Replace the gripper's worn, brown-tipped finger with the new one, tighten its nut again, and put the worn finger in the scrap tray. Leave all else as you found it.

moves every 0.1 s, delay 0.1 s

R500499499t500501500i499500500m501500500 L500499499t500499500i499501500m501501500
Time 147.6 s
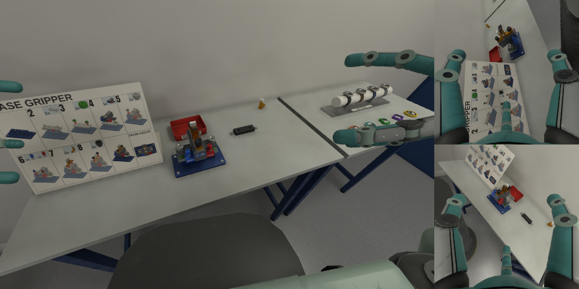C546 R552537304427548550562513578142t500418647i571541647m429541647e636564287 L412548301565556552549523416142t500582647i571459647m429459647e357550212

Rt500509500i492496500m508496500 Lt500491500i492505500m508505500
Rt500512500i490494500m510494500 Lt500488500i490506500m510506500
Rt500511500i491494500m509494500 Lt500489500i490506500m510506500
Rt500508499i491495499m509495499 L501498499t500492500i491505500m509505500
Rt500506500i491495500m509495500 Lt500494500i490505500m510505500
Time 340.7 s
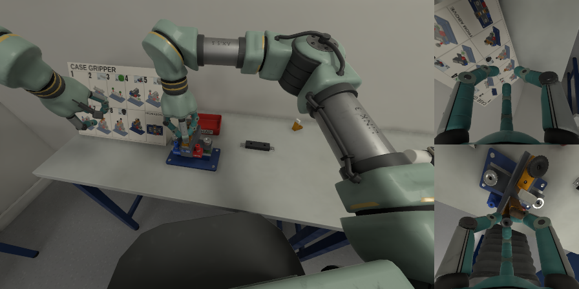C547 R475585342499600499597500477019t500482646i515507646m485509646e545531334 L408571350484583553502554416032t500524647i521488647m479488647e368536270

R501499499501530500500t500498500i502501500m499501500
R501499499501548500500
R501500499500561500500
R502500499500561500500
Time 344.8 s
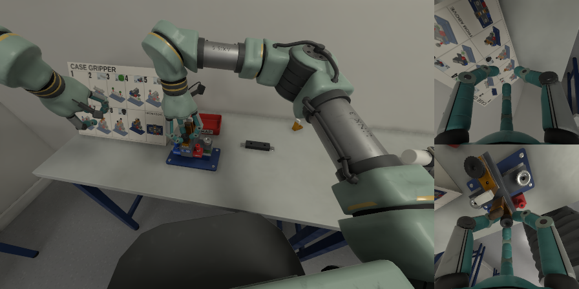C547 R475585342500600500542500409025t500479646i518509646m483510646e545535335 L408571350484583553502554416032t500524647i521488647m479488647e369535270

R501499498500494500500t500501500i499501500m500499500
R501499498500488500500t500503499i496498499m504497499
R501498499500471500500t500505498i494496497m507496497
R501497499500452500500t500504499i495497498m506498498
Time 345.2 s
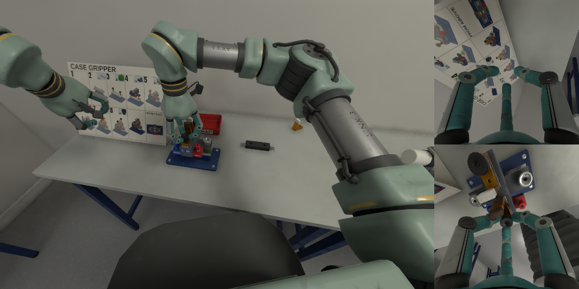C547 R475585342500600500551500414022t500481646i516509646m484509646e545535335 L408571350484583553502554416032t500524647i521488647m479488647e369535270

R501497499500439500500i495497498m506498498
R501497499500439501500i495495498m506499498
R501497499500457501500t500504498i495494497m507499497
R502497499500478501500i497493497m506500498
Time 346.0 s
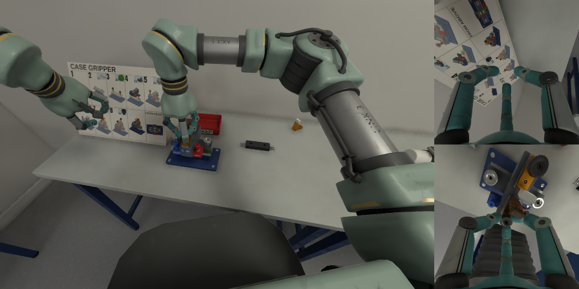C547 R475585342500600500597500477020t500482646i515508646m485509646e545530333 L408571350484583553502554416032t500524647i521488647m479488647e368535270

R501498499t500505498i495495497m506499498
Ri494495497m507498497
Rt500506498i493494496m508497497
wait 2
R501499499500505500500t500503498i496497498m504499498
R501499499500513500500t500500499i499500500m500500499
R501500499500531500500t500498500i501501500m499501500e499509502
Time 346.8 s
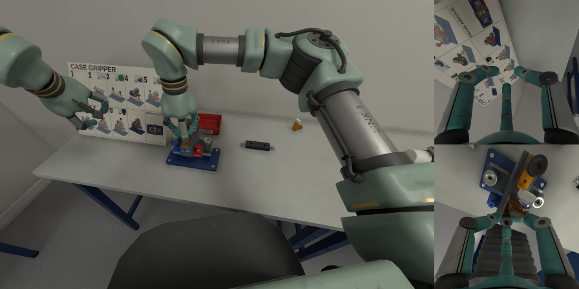C547 R475585342500600500597500474020t500482646i515508646m485509646e545530333 L408571350484583553502554416032t500524647i521488647m479488647e368536270

R501500499500549500500t500498500i502501500m498501500
R501500499500561500500
R501500499500561500500
R501499499500543500500e499510502
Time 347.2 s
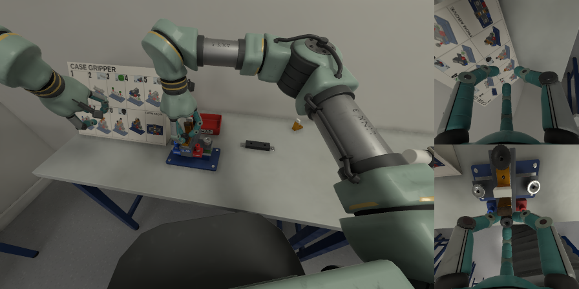C547 R475585342500600500565500424024t500480646i517509646m483510646e545532334 L408571350484583553502554416032t500524647i521488647m479488647e369535270

hold
R502499498500506500500
hold
hold
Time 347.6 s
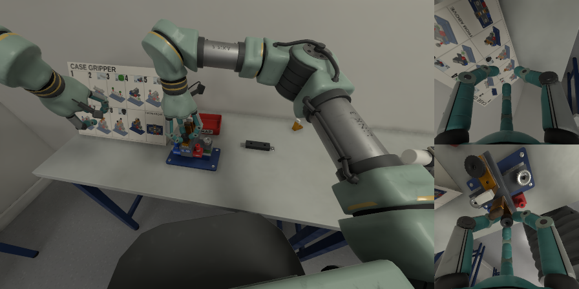C547 R475585342500600500542500409025t500479646i518509646m483510646e545535335 L408571350484583553502554416032t500524647i521488647m479488647e369535270

R501499499501499500500t500502501i498500501m501499501
R501499499500497500500t500501500i498500500m501499500
R501499499500494500500t500504499i494497498m506496498
R501499499500488500500t500501500i499499500m501499500
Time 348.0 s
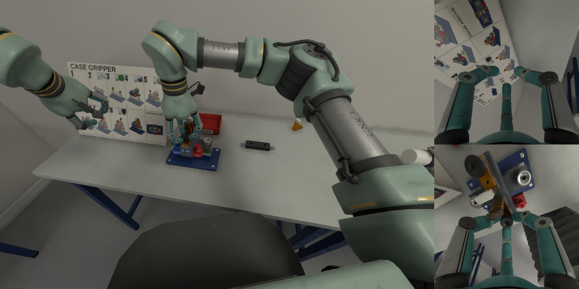C547 R475585342500600500543500410023t500481646i517510646m483510646e545535335 L408571350484583553502554416032t500524647i521488647m479488647e369535270

R501498499500471500500t500504499i495497498m504498498
R501498499500452500500t500507497i492495496m508496496
R502497499500439500500i491494495m509496496
R501497499500438501500t500507497i492493495m509496496e500492498
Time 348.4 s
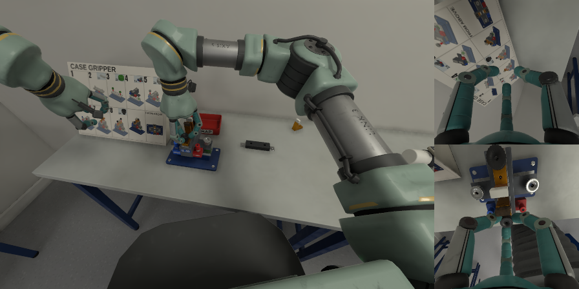C547 R475585342500600500575500434020t500482646i514510646m484508645e545533334 L408571350484583553502554416032t500524647i521488647m479488647e369535270

R501497499500457501500i493492496m509498497
R502497499500478500500i495490496m511500496
Ri496488496m511503497
Ri496487496
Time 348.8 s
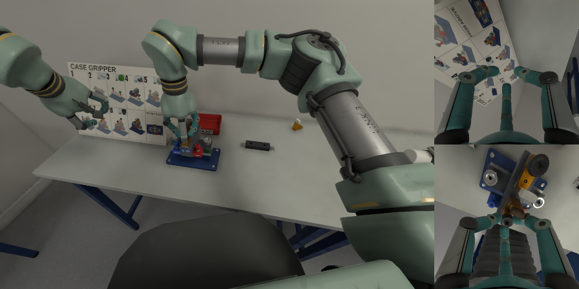C547 R475585342500600500597500477019t500483646i513513646m484504645e545530334 L408571350484583553502554416032t500524647i521488647m479488647e369535270

hold
Ri496486496
hold
Rt500507497m507498497
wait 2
R500499499500505501500t500504499i497495498m503499499
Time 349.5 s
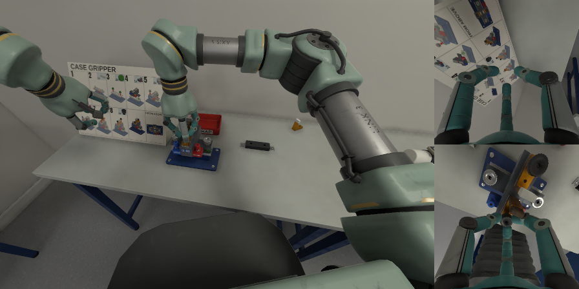C547 R475585342500600499597500477019t500482646i513511646m487509645e545530334 L408571350484583553502554416032t500524647i521488647m479488647e368535270

R500499499500513501500t500499500i500500501m501500500
R500500499501531500500t500498500i501501500m499501500
R501500500501549500500t500497500i503501500m498501500
R501500500500561500500i502500499
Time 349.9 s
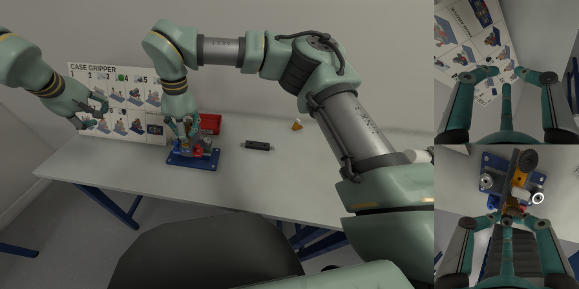C547 R475585342499600500593500462022t500480646i514513647m486511646e545531334 L408571350484583553502554416032t500524647i521488647m479488647e368536270

R501500499500561500500t500499500e498515503
R501499499500543500500m500499499
R501499498t500501500
R501499499500506500500
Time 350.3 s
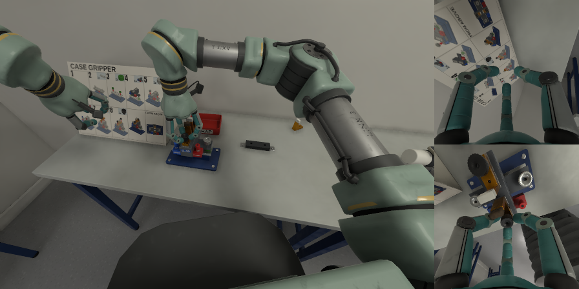C547 R475585342500600500544500410025t500479646i516513646m484511646e545534335 L408571350484583553502554416032t500524647i521488647m479488647e369535270

hold
hold
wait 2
R502499499500499500500i501497500m498499501
R502499499500497500500t500504499i497495498m502497499
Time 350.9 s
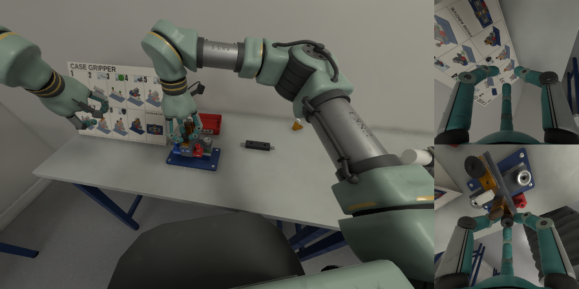C547 R475585342500600500542500409024t500480646i516513646m484511645e544535335 L408571350484583553502554416032t500524647i521488647m479488647e369535270

R502499499500494500500t500507497i493493496m507495497
R501498499500488500500t500507497i492494496m508495496
R501498499500471500500t500506498m508495497
R501497499500452501500m508496497
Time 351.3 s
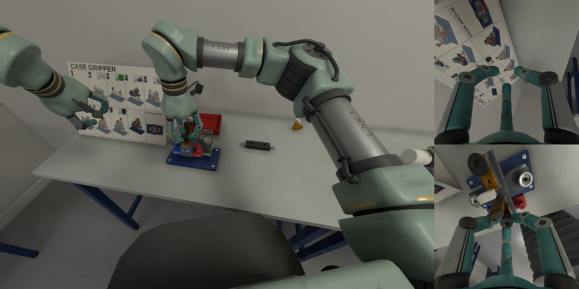C547 R475585342500600500551500414020t500483645i514510645m484509645e544534335 L408571350484583553502554416032t500524647i521488647m479488647e369535270

R501497499500439501500i494494497
R501496499500439501500i495492497m509499497
R502497499500457500500i495491497m510500497
R502497499500478500500
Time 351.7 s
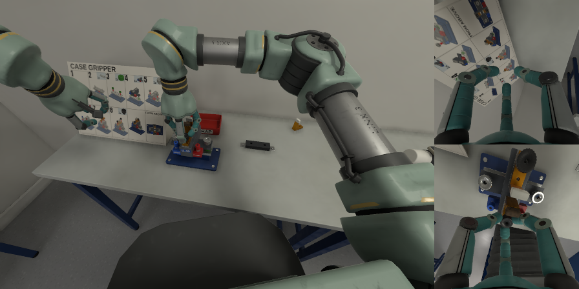C547 R475585342500600499594500467020t500483646i513512645m483506646e545531334 L408571350484583553502554416032t500524647i521488647m479488647e369535270

Ri495489496m509503497
R501498499
Rt500506497i497489496
hold
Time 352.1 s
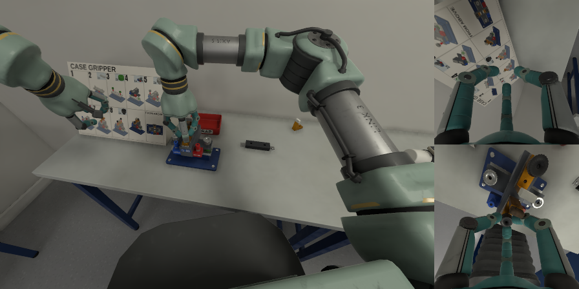C547 R475585342500600499597500477019t500482646i513512646m486509645e545529333 L408571350484583553502554416032t500524647i521488647m479488647e368535270

hold
R501499499501505500500t500503499i498495499m503499499
R501499499501513500500t500500501i499500500m500499500
R501499499500531500500t500498500i501501500m499501500
R501500500500548500500t500498500i502501500m498501500e498512503
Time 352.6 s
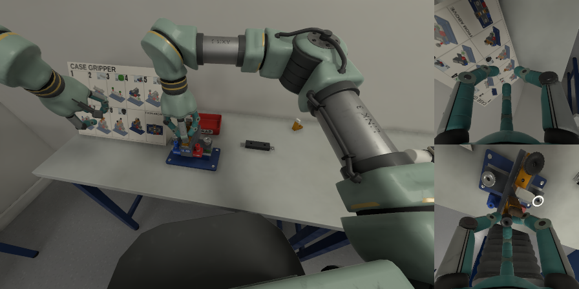C547 R475585342500600500596500471020t500481647i514512646m486510646e545529333 L408571350484583553502554416032t500524647i521488647m479488647e368535270

R501500500500561500500
R501500499500561500500
R501499498500543500500
R501499498500521500500
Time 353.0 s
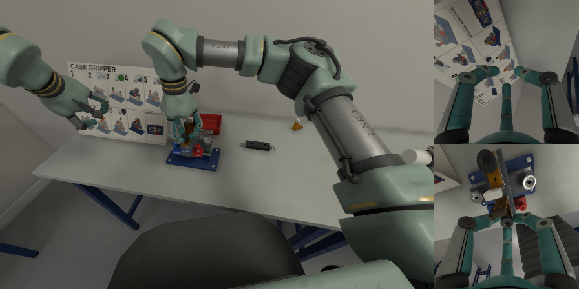C547 R475585342500600500551500414025t500479647i515513646m484512646e545533334 L408571350484583553502554416032t500524647i521488647m479488647e369535270

hold
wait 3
Rt500503500i500496501m501498501
R502499499500498500500t500503499i499496499m501497499
R502499499500494500500t500503500i500497500m500498501
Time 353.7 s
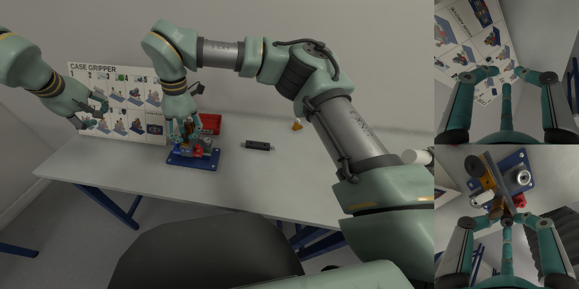C547 R475585342500600500542500409025t500479647i516513646m484511646e544534334 L408571350484583553502554416032t500524647i521488647m479488647e369535270

R502499499500488500500t500502499i498497499m502498499
R501498499500471501500t500505498i494496497m506497497
R501498499500452501500t500507497i491494496m510495496
R501497499500439500500m509496496
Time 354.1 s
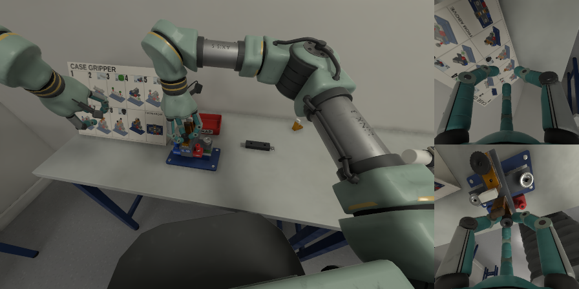C547 R475585342500600500556500417021t500482646i515510646m484509646e545533334 L408571350484583553502554416032t500524647i521488647m479488647e369535270

R501497499501439500500i493493496m509498496e499492498
R501497499500457500500i495492496m510499496
R502497499500478500500m511501496
Ri496488496m510502497
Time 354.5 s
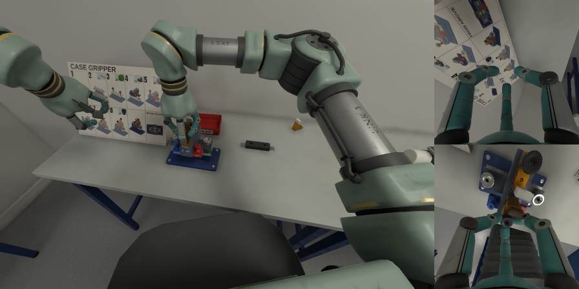C547 R475585342500600500596500472019t500483646i513513646m484506645e545530334 L408571350484583553502554416032t500524647i521488647m479488647e369536270

hold
hold
Ri497488496m507499497
hold
hold
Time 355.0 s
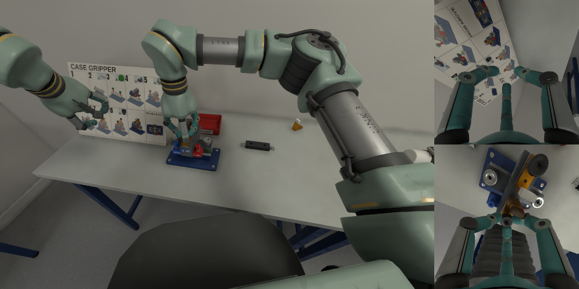C547 R475585342500600500597500477019t500482646i513512646m486509645e545530334 L408571350484583553502554416032t500524647i521488647m479488647e368536270

Rt500504499i498495499m503499499
Rt500501500i500501500m501500500
Rt500499500i501501500m499501500
Rt500497500i503501500m498502500
R501499499t500496499i504501499m497502499
Ri503501500
Rt500498500
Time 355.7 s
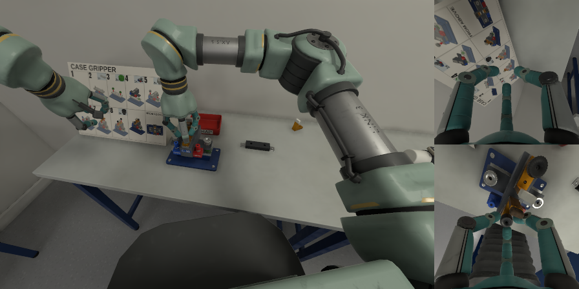C547 R475585342500600500597500477026t500478646i516513646m483511645e545530333 L408571350484583553502554416032t500524647i521488647m479488647e369536270

Ri502500501m498501501
R501499499500504501500t500499500i503499500
R501500499500511501500t500499500i503498500m498500501
R501500499500521500500
R502500499500531500500i502499501
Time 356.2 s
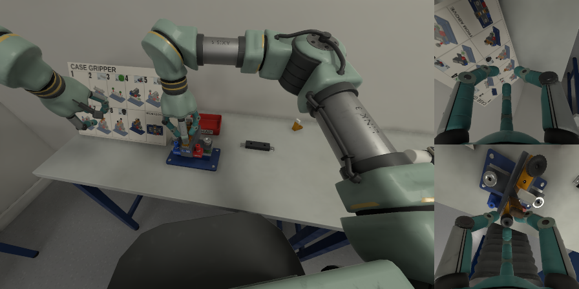C547 R475585342499600500596500472030t500477646i519513646m481512646e545530334 L408571350484583553502554416032t500524647i521488647m479488647e369536270

R501500499500534500500
R501500499500530500500
R501500499500521500500
Rm499501501
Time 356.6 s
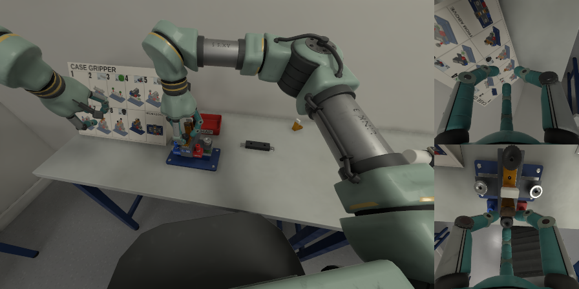C547 R475585342500600500579500439031t500476646i521512647m480511646e545532334 L408571350484583553502554416032t500524647i521488647m479488647e369536270

hold
hold
Rt500503500i496498500m504498500
Rt500504501i495497500m505497500
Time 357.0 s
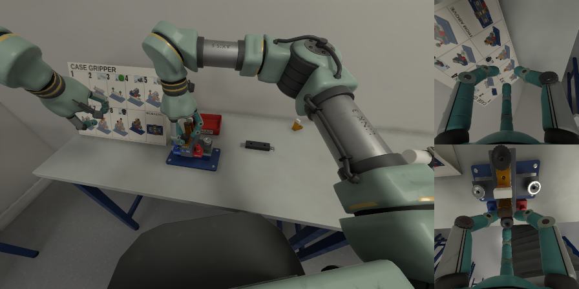C547 R475586342500600500573500432032t500476646i521512647m479512647e545533334 L408571350484583553502554416032t500524647i521488647m479488647e369536270

R502499498
Rt500502500i499499499m501499499
Rt500504498i494497497m506496497
R501499499t500508496i490494495m510494495
Rt500507497
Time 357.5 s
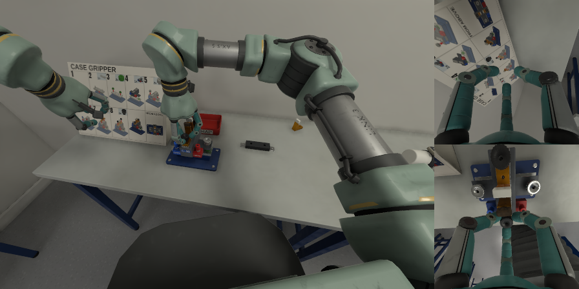C547 R475586342500600500573500432021t500481646i516509646m484509646e545533334 L408571350484583553502554416032t500524647i521488647m479488647e369536270

Ri492495497
hold
R501498499500497500500
R501498499500495500500
R501498499500493500500
R501498499501494500500
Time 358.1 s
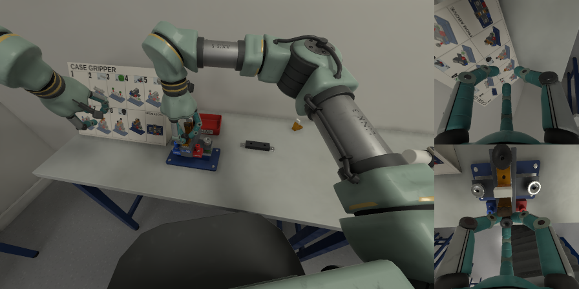C547 R475586342500600500575500434019t500482646i515508646m485508646e545532334 L408571350484583553502554416032t500524647i521488647m479488647e368536270

R501497499501495500500
R501496499500496501500
R501496499500497501500
R501495499500497501500i492494496m510496496
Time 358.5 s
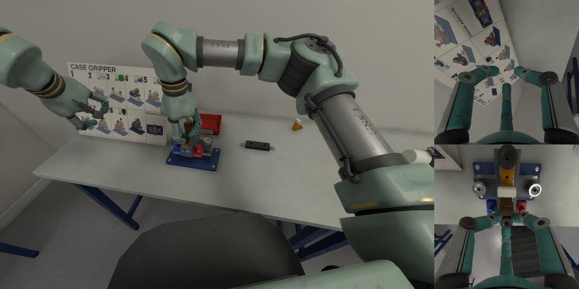C547 R475586342500600500579500439019t500482646i514509646m484508646e545532334 L408571350484583553502554416032t500524647i521488647m479488647e368536270

R501496499500498500500t500506498i491493495m511496496
hold
R501499499m510496496
Rt500504498i493496497m506497497
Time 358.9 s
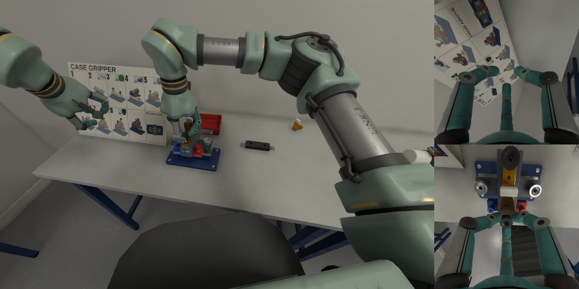C547 R475585342500600500581500441019t500482646i515508646m486508646e545531334 L408571350484583553502554416032t500524647i521488647m479488647e368536270

hold
hold
hold
R502492498500498500500 L507498498
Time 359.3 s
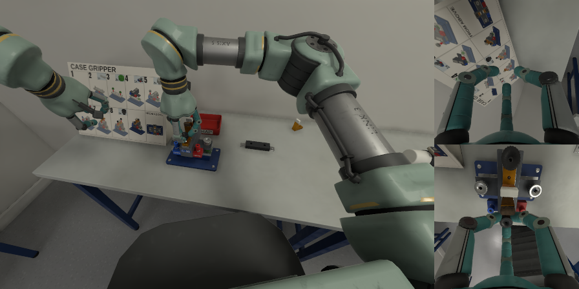C547 R475585342500600500581500441019t500481646i515508646m485508646e545531334 L408571350484583553502554416032t500524647i521488647m479488647e369536270

R502484498500496500500 L513498498500501500500
R502473499501496500500 L522498498500503499500
R504467500 L528498498500503499500
R515467502 L534498498499504498500
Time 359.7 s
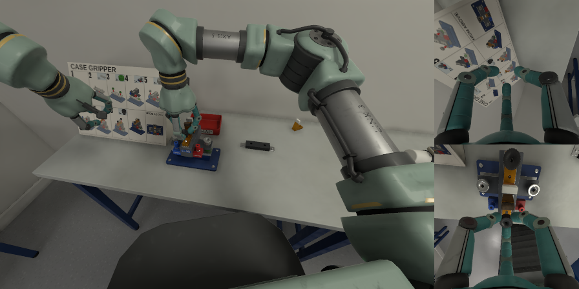C547 R475580342500600500583500444019t500481646i515508646m485508646e545528333 L411571350485583553501554416032t500524647i521488647m479488647e370535272

R530474504500501500500 L539498497499504498500
R545492507 L541498498499505498500
R552511509499502500500 L543498498500505498500
R553526509499503500500 L543498498500505498500
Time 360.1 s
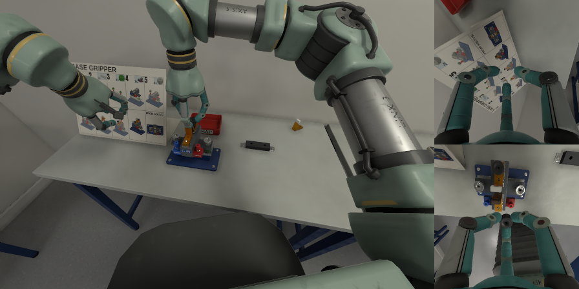C547 R483571344500600501583501444019t500481646i515508646m485508646e553522331 L424571349489584553498553415032t500524647i521488647m479488647e374533279

R551533509500503500500 L543498497500505498500
R548538507500503500500 L542498497499505498500
R546540507500503500500 L541498497499505497500
R543543506500503500500 L541498497500505497500
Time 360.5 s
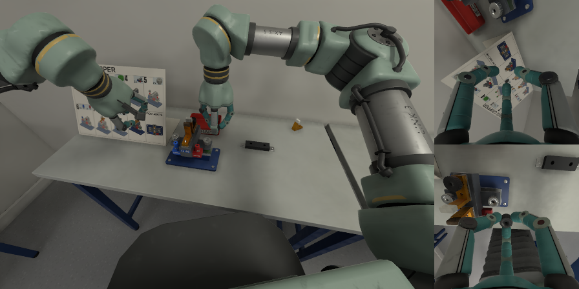C547 R501582348500600500581501441019t500481646i515508646m485508646e570529332 L439571349495584553494553415032t500524647i521488647m479488647e381531286

R540545506500503499500 L542499497500505497500
R536549505 L542499497500505498500
R531549505500502500500 L542499497500504498500
R522546503 L541498497500504498500e526502524
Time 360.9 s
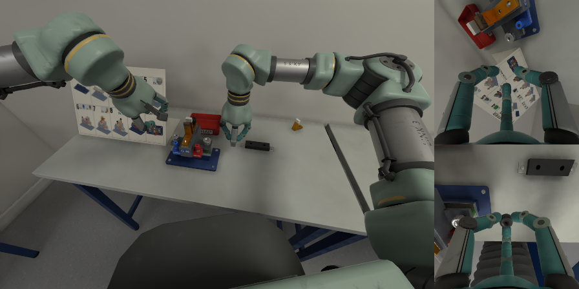C547 R516599351500600500579500438019t500481646i515508646m485508646e583540331 L454571349500585553491553416032t500524647i521488647m479488647e388530294

R514539502500502500500e511528499 L539498497500504498500e525502522
R506529500 L535498498500504498500
R502524499 L529500498500504498500
R500517499501500500500 L522499498500503498500
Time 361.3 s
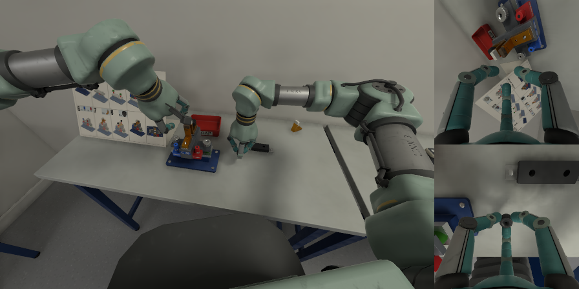C547 R522616352500600499577500437019t500481646i515508646m485508646e588552330 L468572348505585553488553416032t500524647i521488647m479488647e398531301

R499514498 L515498497
R499508498 L508498498500501499500
hold
hold
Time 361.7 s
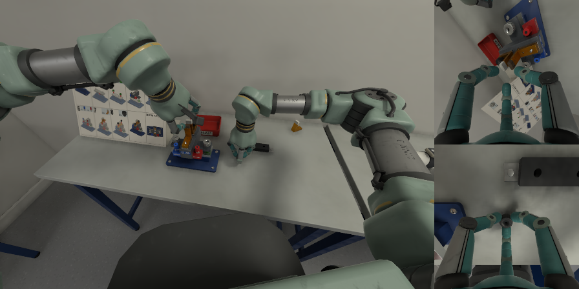C547 R522622352500600500577500437019t500481646i515508646m485508646e589556330 L475572348508585552487553416032t500524647i521488647m479488647e402531304

R500499499
Rt500504499i492497496m506496497
hold
hold
hold
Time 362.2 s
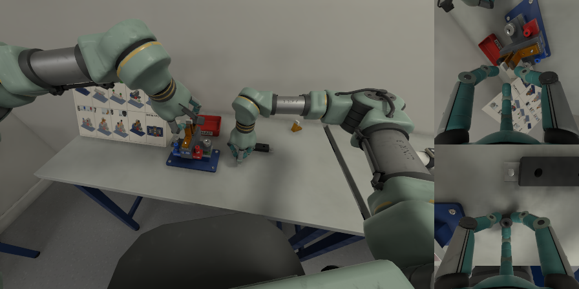C547 R522622352500600500577500437019t500481646i515508646m485508646e589556330 L475572348508585552487553416032t500524647i521488647m479488647e402531304

hold
R499499499 L498499498
hold
hold
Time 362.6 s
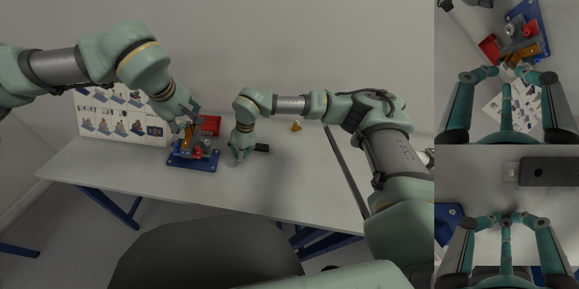C547 R522622352500600500577500437019t500481647i514508646m485507646e589556330 L475572348508585552487553416032t500524647i521488647m479488647e402531304

R499500499i494496497
L500499499
hold
Rt500504499i495497498m506498498
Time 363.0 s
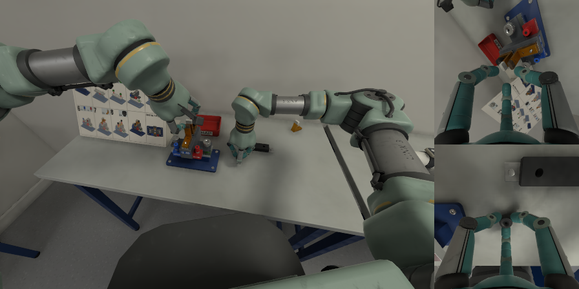C547 R522622352500600500577500437019t500481647i515508646m485507646e588556331 L475572348508585552487553416032t500524647i521488647m479488647e402531304

Rt500501499i498499499m502499499
Rt500499500i501500500m499500500
Rt500497500i502501500m498501500
Rt500496500i503502500m497502500
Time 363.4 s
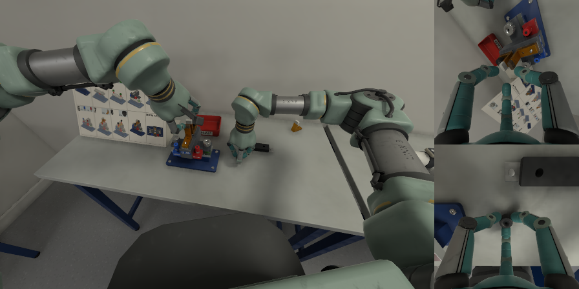C547 R522622352500600500577500437021t500480646i516509646m484508646e588556331 L475572348508585552487553416032t500524647i521488647m479488647e402531304

Rt500496500i503502500m496502500
Ri503502500m496502500
Rm497502500
R500496499i502501500
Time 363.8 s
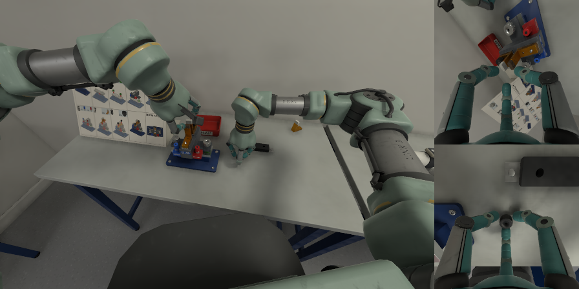C547 R522623352500600500577500437030t500476647i519511646m480510646e588556330 L475572348508585552487553416032t500524647i521488647m479488647e402531304

R500489499
R501480500i501501500m500501500
R505473503500504500500
R513472507501509499500
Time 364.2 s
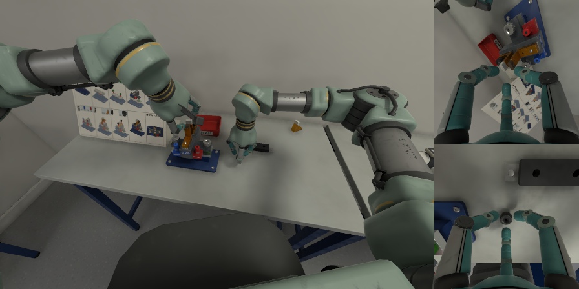C547 R522619352500600500577500436032t500476647i520511646m479511646e589554330 L475572348508585552487553416032t500524647i521488647m479488647e402531304

R526476515501519498500
R537481522502528496500
R542486526503534496500
R541489525504536496500
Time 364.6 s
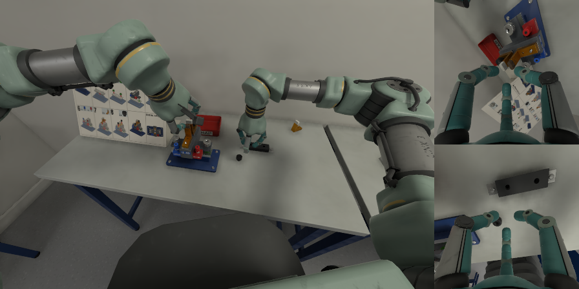C547 R532611358503600502559500419032t500476647i521512646m479512646e593549328 L475572348508585552487553416032t500524647i521488647m479488647e402531304

R538491523504537496500
R535492521505537496500
R533493521506537496500
R532494520506536496500
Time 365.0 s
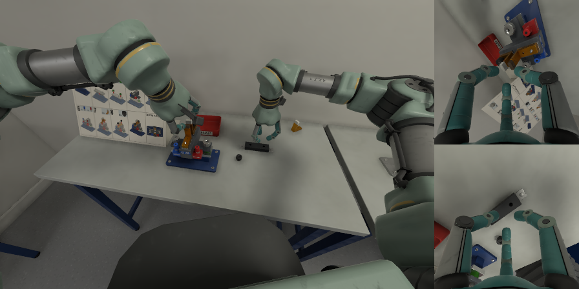C547 R545608367509600504517503401032t500476647i521512646m479512646e598547325 L475572348508585552487553416032t500524647i521488647m479488647e402531304

R532494520507536497500
R532494519507536497500
R533494520508537498500
R533494520508536498500
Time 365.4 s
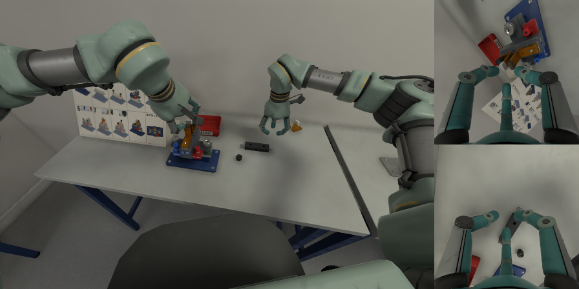C547 R557606375515599507472511405032t500476647i521512646m479512646e601547324 L475572348508585552487553416032t500524647i521488647m479488647e402531304

R535494521509536498500
R536493522509536498500
R539493524510536498500
R543493527510535498500
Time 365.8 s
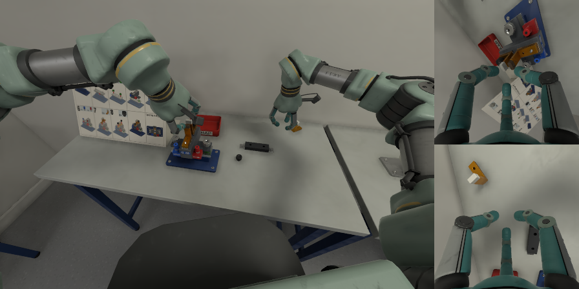C547 R570605384520598509433521429032t500476647i521512646m479512646e602548323 L475572348508585552487553416032t500524647i521488647m479488647e402531304

R546493528509529498500
R546493528507521499500
R538494523504512499500
R528496517
